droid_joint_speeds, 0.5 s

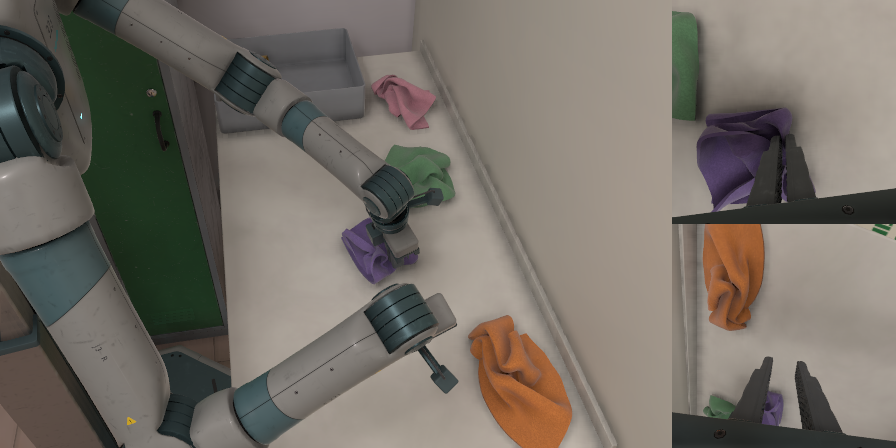R joints 7 29 8 111 52 -99 -86, 532 -353 150, 28 37 -88, -95 -5 -32, 30. L joints 49 -8 -77 58 31 -88 71, 612 -90 27, 19 19 -96, 12 -98 -17, 6. Torso joints 937. Base. Camera 258 -855 1029, 20 65 -73, 95 -30 -1

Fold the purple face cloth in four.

[0.00, 0.00, 0.00, 0.00, 0.00, 0.00, 0.00, 0.76, 0.00, 0.01, 0.00, 0.01, 0.00, 0.00, 0.00, 0.94, 0.000, 0.000, 0.000, 0.000]
